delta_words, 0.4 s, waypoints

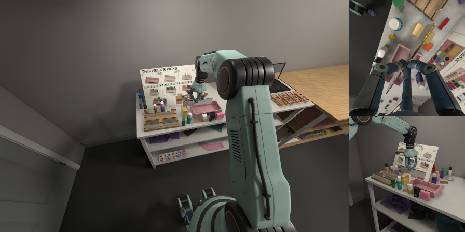R 149 539 592, 0 100 0, -19 0 98, 1, tips 0 -10 146, 6 4 146, -6 4 146. Base. Camera 693, 0 77 64, 100 0 0

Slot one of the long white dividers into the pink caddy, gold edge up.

R right 77 down 27 away 17 ccw 1 close 1t500509496i490494494m510493494
